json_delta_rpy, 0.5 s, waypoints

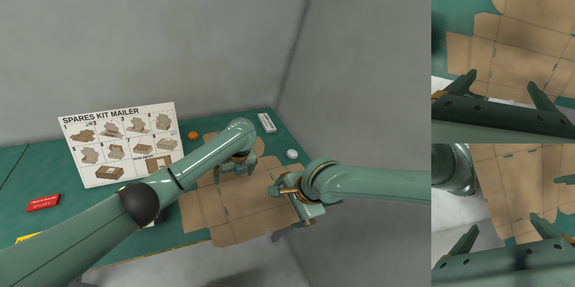R 349 -213 960, 20 6 -98, 94 28 21, 110. L 453 -61 947, 3 1 -100, 29 -96 0, 110. Base. Head 0 47. Camera 116 0 1474, 68 0 -73, 0 -100 0

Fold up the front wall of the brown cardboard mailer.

{"right": {"position": {"x": 0.2, "y": 0.2, "z": -82.9}, "rotation": {"roll": -0.1, "pitch": 0.0, "yaw": 0.0}}, "left": {"position": {"x": 0.6, "y": 1.0, "z": -82.4}}, "base": {"forward": 0.0, "left": -0.1, "turn_left": 0.0}, "head": {"pan": 0.0, "tilt": 0.1}}
